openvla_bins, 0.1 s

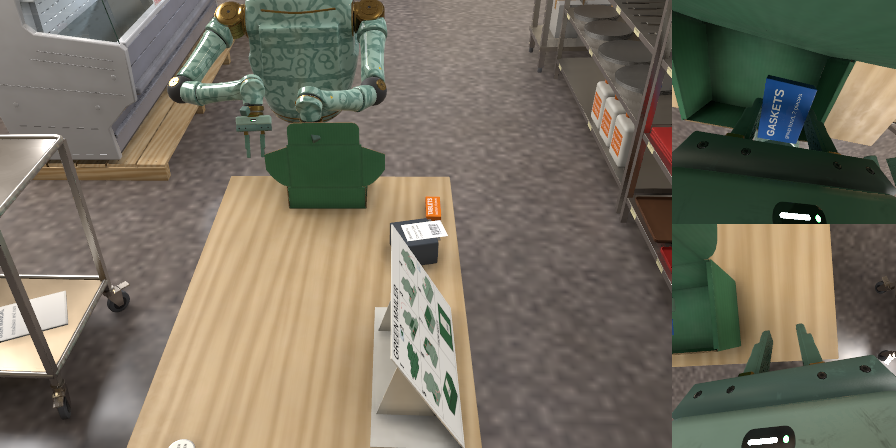R -259 -226 2153, 4 99 10, -100 5 -3, 34. L -68 -192 2086, 4 82 58, -100 0 7, 56. Base. Camera 1176, -4 -81 -58

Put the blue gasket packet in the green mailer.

128 128 128 128 128 128 79 130 143 136 128 128 128 108 128 128 128
